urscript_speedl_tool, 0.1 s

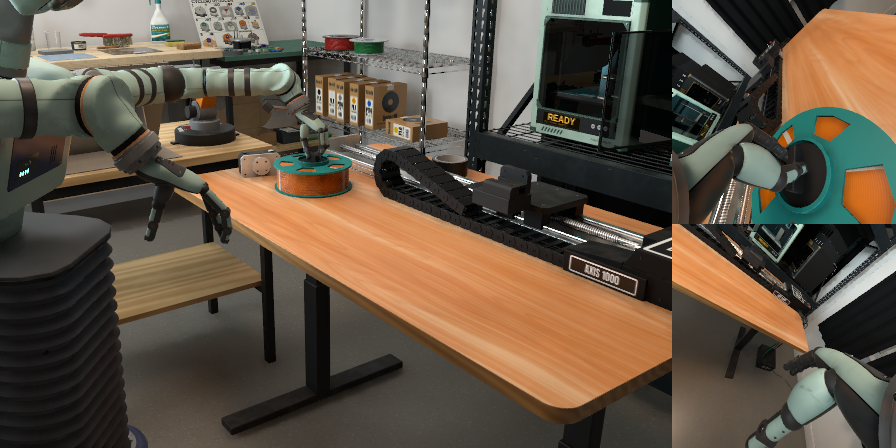R -202 340 893, -1 100 0, 100 1 6, 81, tips 13 -11 103, 17 87 105, 3 90 105. L -56 449 1748, 0 100 0, -88 0 47, 2, tips 26 -31 103, 17 -52 106, 4 -40 101. Base. Camera 1273, 0 34 94, 100 0 0

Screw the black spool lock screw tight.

speedl(in_tool([0.000, 0.000, 0.000, 0.00, 0.00, 0.00]), a=5) # right
rq_move(0) # right
set_thumb([0.000, 0.000, 0.000]) # right
set_index([0.000, 0.000, 0.000]) # right
set_middle([0.000, 0.000, 0.000]) # right
speedl(in_tool([0.000, 0.000, 0.000, 0.00, 0.00, 0.00]), a=5) # left
rq_move(239) # left
set_thumb([-0.006, 0.019, 0.002]) # left
set_index([0.000, 0.000, 0.000]) # left
set_middle([0.000, -0.011, -0.001]) # left
set_base([0.000, 0.000, 0.00])
